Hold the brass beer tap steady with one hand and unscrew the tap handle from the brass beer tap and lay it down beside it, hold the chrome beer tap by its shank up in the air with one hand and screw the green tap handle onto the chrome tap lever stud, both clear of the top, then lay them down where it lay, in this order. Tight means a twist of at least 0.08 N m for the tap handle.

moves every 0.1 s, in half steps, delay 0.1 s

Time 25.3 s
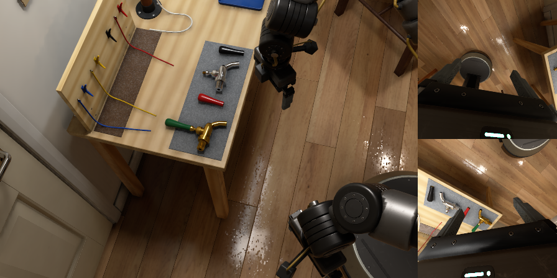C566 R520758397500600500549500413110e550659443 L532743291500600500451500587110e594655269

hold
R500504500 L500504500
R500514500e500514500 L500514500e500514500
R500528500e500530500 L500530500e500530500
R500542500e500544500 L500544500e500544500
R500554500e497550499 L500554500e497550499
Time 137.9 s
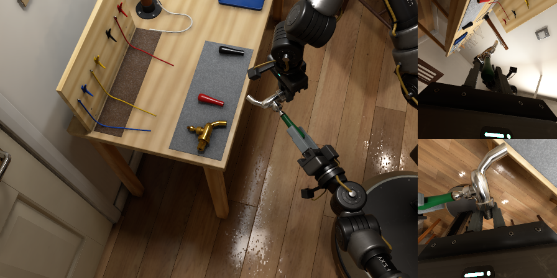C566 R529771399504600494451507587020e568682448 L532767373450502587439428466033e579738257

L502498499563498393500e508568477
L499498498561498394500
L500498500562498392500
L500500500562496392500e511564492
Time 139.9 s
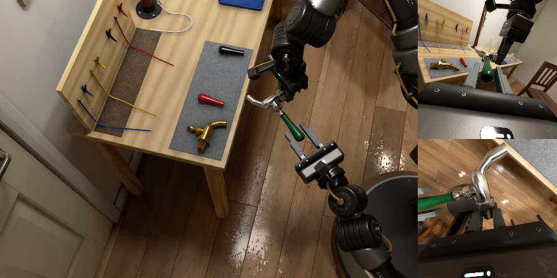C566 R529771399504600494450507587020e568682448 L532767373450502586584476549033e596798267

L502500499563498393500e503504505
L500498500563498393500e499500503
L500500500559498395500e497498499
L500500500554498407500e496494493
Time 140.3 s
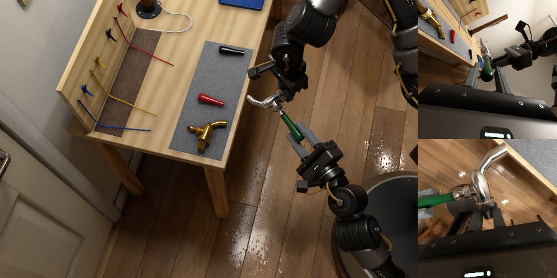C566 R529771399504600494450507587020e568682448 L532767373450502587540412525033e598800269

L502498499545498423466e499498498
L502498499529498453500
L502498499513500477500
L500500500
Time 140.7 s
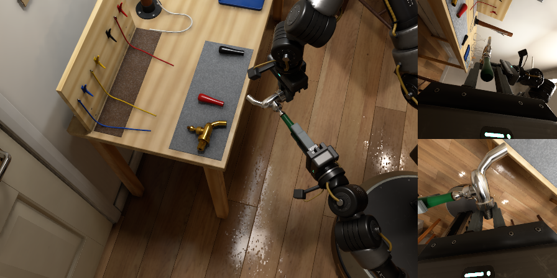C566 R529771399504600494451507587020e568682448 L532767373450502586489401496033e598800269

hold
hold
hold
hold
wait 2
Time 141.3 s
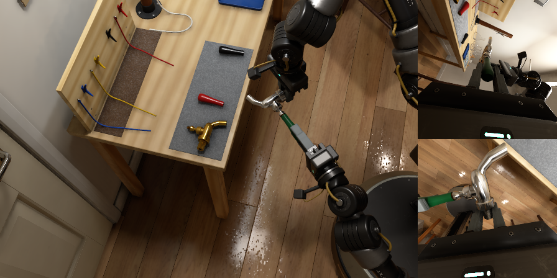C566 R529771399504600494450507587020e568682448 L532767373450502587486401494024e598800270

hold
L501500497
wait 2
L502500499484500529500
L502500499466500559500
L502500499449502587500e477464458
L501500497441502598500
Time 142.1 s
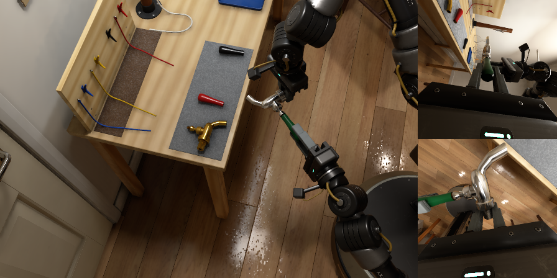C566 R529771399504600494450507586020e568682448 L532767373450502586511401508024e597799268

L501500497439502606500e471448454
L500500500437502607500
L502498499437502607500
L502498499437502607500e474440469
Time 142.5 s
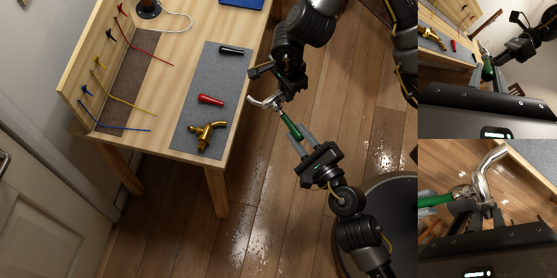C566 R529771399504600494450507587020e568682448 L532767373450502587570442541024e592790259

R500496500501500502500 L502500499437502607500
L500500500437500607500e475436475
R500498500 L500500500437500607500
L500498500438500608500
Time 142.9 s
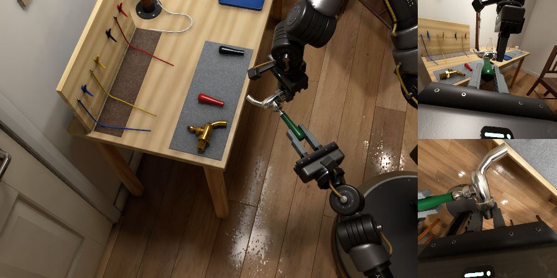C566 R529771399503600494450507586020e568681447 L532767373450502587585522548024e587778254

L500498500439502606500e481436490
L500498500440502607500
L502498499440502607500e483432498
L502500499438500608500
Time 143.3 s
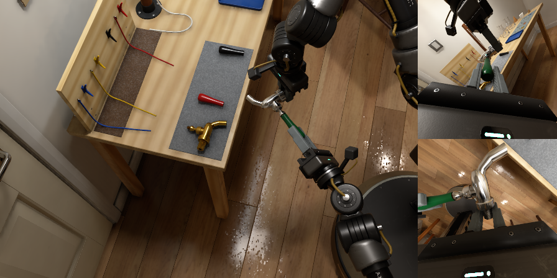C566 R529771399503600494450507586020e568681447 L532767373451502587544587523024e583766251

L502498499438500608500e484430509
R502498499498504501500 L501500502439502606500
L501498502438504608500
L503500501439502606500e492438518
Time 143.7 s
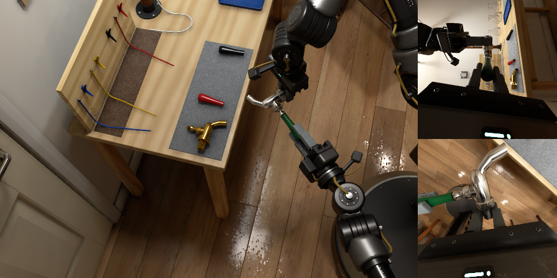C566 R529771399503600494450507587020e568682447 L532767373450502587474595482024e580752252

L503500501438502608500
L503500501437502607500
Re500502504 L500500500437504607500e497474511
Re501502506 L500500500437502607500e500492504
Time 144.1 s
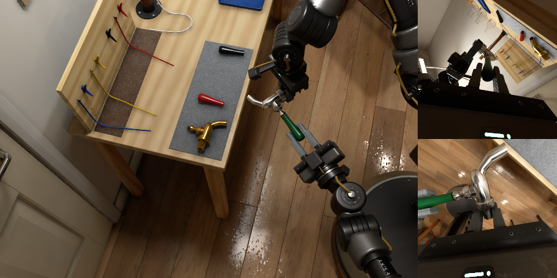C566 R529771399503600494450507586020e568682448 L532767373450502587421540453024e579741255

L500502500437502607500e499504498
Re501502502 L500502500440502607500e499500503
L500500500438502608500e498498501
L500500500438500608500
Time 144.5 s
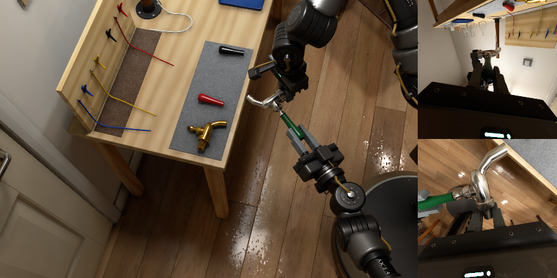C566 R529771399503600494451506587020e568682448 L532767373451502587420459456024e579740256

L500498500438500608500
L500500500441502605500
L500498500445502596500
R500498500497500499500 L500498500455500581500
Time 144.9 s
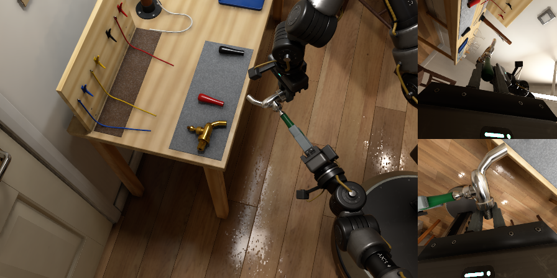C566 R529771399503600494451506587020e567681448 L532767373450502587472405486024e578733260

L500498500472500549500
L500498500489500522500
hold
L502500499
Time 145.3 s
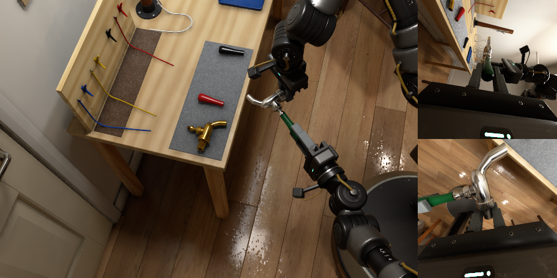C566 R529771399503600493451507587020e568682448 L532767373450503587500400503024e579728263

hold
R502498499500500500500 L502498499500500500510
L502498499502502499509
L500498500513500477500
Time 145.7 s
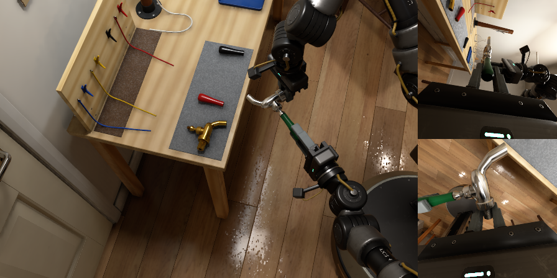C566 R529771399504600494451507587020e568682448 L532767373450503587500400503029e579728263

L500500500532498442500e499528482
L502498499550498412500
L501498497560498400500e501556463
L501498497562498396500
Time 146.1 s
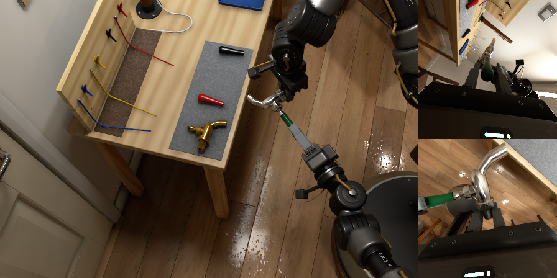C566 R529771399504600494451507587020e568682448 L532767373450503587460410480033e579732260

L500500500561496394500
L500500500560496393500e506562474
L502498499562498392500
L502498499562498392500e508558482
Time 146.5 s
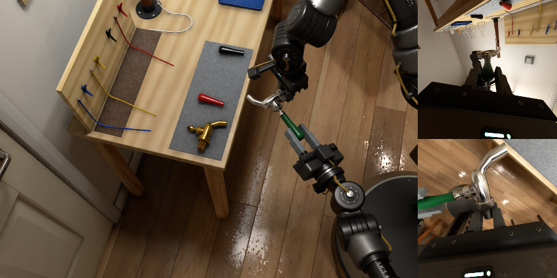C566 R529771399504600494451507587020e568682448 L532767373450503587416473453033e579745254

L502500499561498394500
L502498499561496394500
L501498497561496394500
L502498499561498394500e515562499
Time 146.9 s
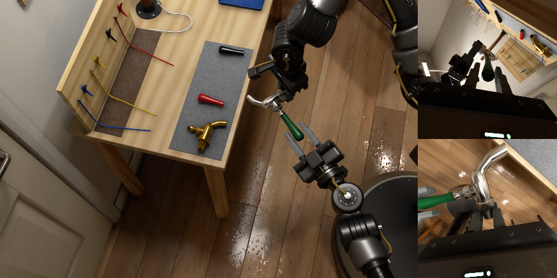C566 R529771399504600494451507587020e568682448 L532767373450502587427554457033e581758251

L500500500561498394500
L500500500560498393500
L500500500562496392500
L500498500561496394500e519560515
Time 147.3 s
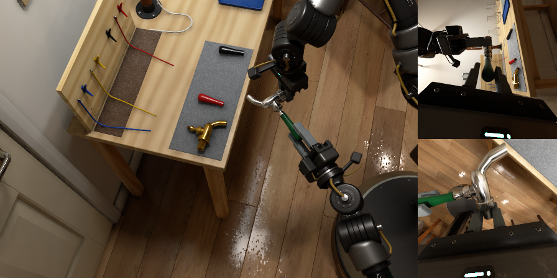C566 R529771399504600494451507587020e568682448 L532767373451503587486598489033e584771252

L502500499562498392500
L502498499561498394500
L502500499562498392500
L500498500561498394500
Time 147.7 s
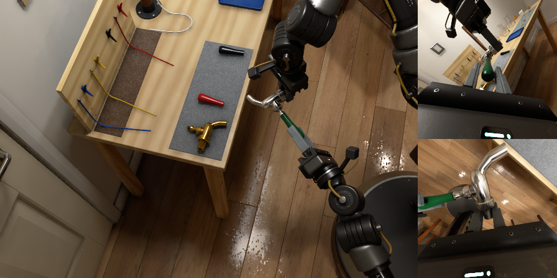C566 R529771399504600494451507587020e568682448 L532767373450502587554579529033e589783255

L500500500560498393500e523548533
L500500500560496393500
L500500500560496393500
L500500500561496394500
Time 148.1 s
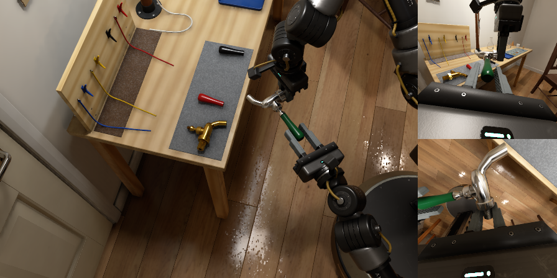C566 R529771399504600494451507587020e568682448 L532767373450503587587507549033e593793262

L502498499563498393500e520530537
L502498499562498392500e509512516
L500498500562498392500e503502505
L500500500559498395500e500500500
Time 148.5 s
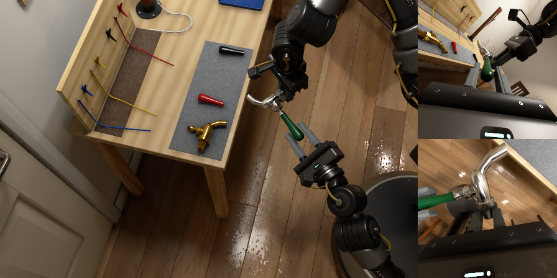C566 R529771399504600494451507587020e568682448 L532767373451503587562431537033e597799269

L500500500559496398500e498498496
L502500499547498418467
L502498499525498454500
L502500499509500484500
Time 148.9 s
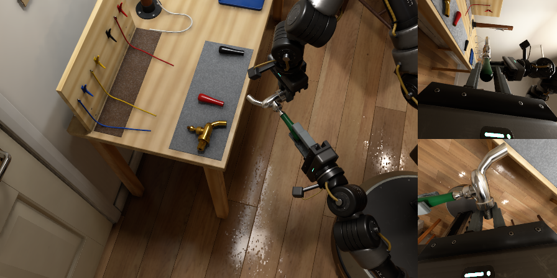C566 R529771399504600494451507587020e568682448 L532767373451503587507401507024e597799270

hold
R500498500501500502500
hold
hold
hold
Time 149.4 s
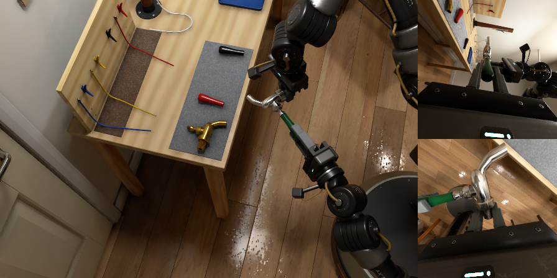C566 R529771399503600494450507587020e568682448 L532767373450503587504400505023e598800271

hold
L500498500483502532500e490484481
L500498500463502563500
L500498500448502589500
L502498499442502599500e475458457
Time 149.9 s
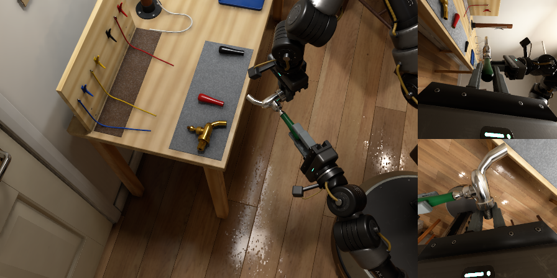C566 R529771399503600494450507587020e568682448 L532767373451502587523404516023e596798267

L502500499440502607500
L500500500438502608500e473446458
L500500500439502606500
L500498500439502606500
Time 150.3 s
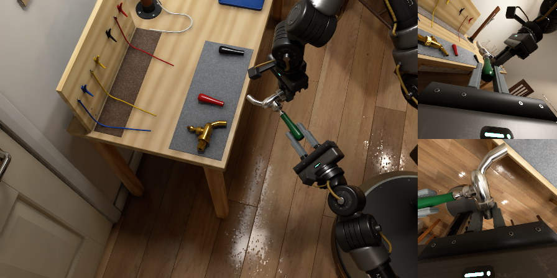C566 R529771399503600494450507587020e568682448 L532767373450502587576454545023e592789260

L500500500437502607500
L500500500437502607500e475436475
L500500500437502607500
L500498500438502608500
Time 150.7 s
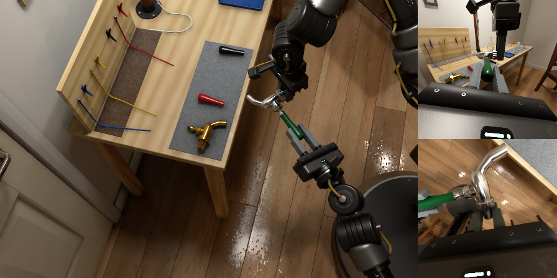C566 R529771399503600494450507587020e568682448 L532767373451502587582534545023e587778254

L500498500440502607500e481436490
L500498500440502607500
L500498500442502607500e483432498
L500498500440502607500
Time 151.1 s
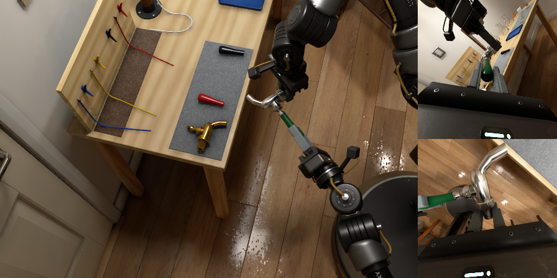C566 R529771399503600494450507587020e568682448 L532767373451503587534593516023e583765251

L500498500440502607500
L500498500440502607500e488434511
L500500500440502607500
L500498500440502607500
